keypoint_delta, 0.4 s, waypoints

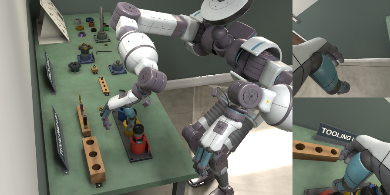R -73 895 1091, -2 100 -1, -98 -2 18, 62, tips 21 17 153, 33 99 155, 9 99 154. L 235 816 821, 1 100 0, 65 0 76, 62, tips 21 -17 154, 34 -99 155, 9 -99 155. Camera 1851, 2 57 82, 100 -4 0

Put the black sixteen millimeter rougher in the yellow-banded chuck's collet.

R475467515521499499488501505t500491500i500508500m500508500 L501500500502500503496500496t500501500i500500500m500500500
